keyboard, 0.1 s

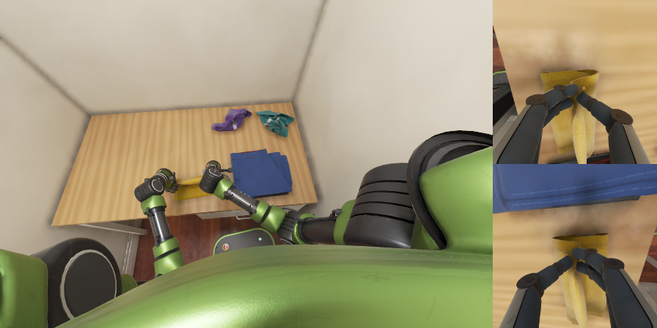R -145 841 334, -2 99 13, 16 13 -98, 0, tips 0 -9 144, 12 5 147, -12 7 145. L -356 841 297, -2 99 13, -1 -13 99, 0, tips 0 10 144, 12 -3 146, -12 -10 145. Base. Head -12 64. Camera 1742, 0 90 44, 100 0 0

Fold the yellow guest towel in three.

R> d1 f7 s5 i1 L> d1 f8 s5 i1
